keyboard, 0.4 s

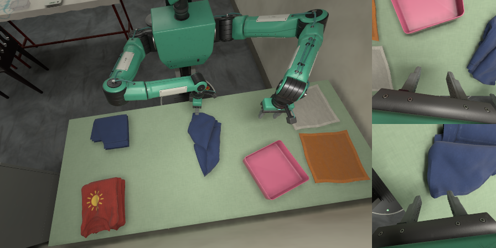R 12 860 478, -2 99 -14, -9 -14 -99, 56. L 334 713 347, 0 100 0, -100 0 3, 55. Base. Camera 947, -6 91 40, 100 6 0

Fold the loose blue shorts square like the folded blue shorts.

R> f6 L> a1 r1
